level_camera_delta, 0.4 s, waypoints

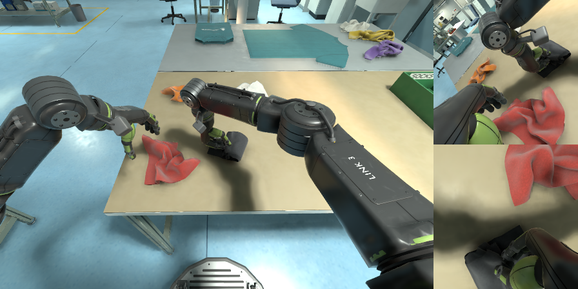R 38 494 420, 81 59 4, -58 81 -4, 0, tips 22 41 123, 21 59 127, 5 55 125, -13 49 122, -27 51 109. L -196 375 322, 0 100 -1, -41 -1 -91, 80, tips 15 1 124, 20 -94 125, 4 -94 125, -13 -95 122, -27 -95 107. Base. Head 0 50. Camera 1333, 0 77 64, 100 0 0

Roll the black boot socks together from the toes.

R493505503500516500499t495507497i500492496m499500499r500507500l500506500 L500500500500500500499t500499500i500500500m500500500r500500500l500499500 B500500500
